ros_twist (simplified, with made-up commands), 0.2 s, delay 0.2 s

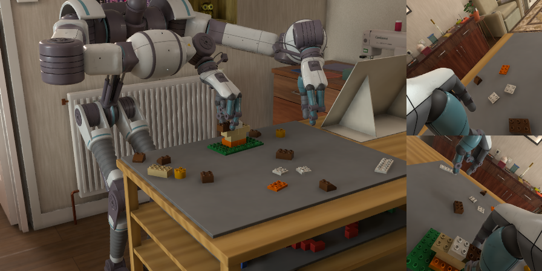R 646 30 95, 0 0 -100, 100 -3 0, 12, tips 21 35 153, 23 81 154, 9 56 79. L 864 164 141, 0 -1 -100, -87 50 0, 23, tips 21 -28 153, 22 -88 155, 9 -55 92. Base. Camera 1788 -887 546, -77 55 -32, 59 81 -2

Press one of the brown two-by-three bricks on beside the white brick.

right_twist: {linear: {x: 0.000, y: 0.000, z: 0.028}, angular: {x: 0.00, y: 0.00, z: 0.00}}
right_gripper: {position: 0.000}
right_thumb: {thumb_x: -0.009, thumb_y: -0.058, thumb_z: 0.020}
right_index: {index_x: -0.010, index_y: 0.059, index_z: 0.021}
right_middle: {middle_x: 0.000, middle_y: 0.000, middle_z: 0.000}
left_twist: {linear: {x: -0.026, y: -0.030, z: -0.005}, angular: {x: 0.00, y: -0.01, z: -0.11}}
left_gripper: {position: 0.023}
left_thumb: {thumb_x: 0.000, thumb_y: 0.000, thumb_z: 0.000}
left_index: {index_x: 0.000, index_y: 0.000, index_z: 0.000}
left_middle: {middle_x: 0.000, middle_y: 0.000, middle_z: 0.000}
cmd_vel: {linear: {x: 0.000, y: 0.000}, angular: {z: 0.00}}
